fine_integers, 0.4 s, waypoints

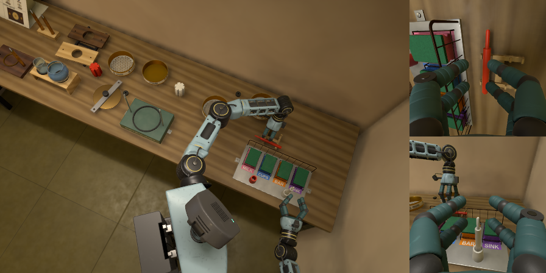R 481 54 991, 49 87 0, 87 -49 0, 30, tips 18 -23 131, 19 23 131, -19 23 131, -19 -23 131. L 507 402 870, -18 -21 -96, 63 72 -27, 24, tips 19 20 131, 19 -20 131, -19 -20 131, -19 20 131. Base. Camera 6 -80 2283, 12 36 -93, 97 -24 4
48116,5406,99078,-15739,-9186,-15833,2974,1847,-2309,13118,1857,2286,13104,-1857,2281,13082,-1857,-2320,13118,50674,40238,86984,-10614,-28260,3940,2406,1858,2045,13092,1857,-1981,13057,-1857,-2001,13086,-1857,1993,13062,0,0,0

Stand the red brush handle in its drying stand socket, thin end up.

48099,5395,99085,-15731,-9183,-15836,3025,1847,-2317,13117,1857,2353,13094,-1857,2292,13077,-1857,-2415,13119,50666,40399,82116,-10491,-28307,3966,2455,1858,2051,13089,1857,-2082,13048,-1857,-2095,13074,-1857,2092,13052,3,-10,-4
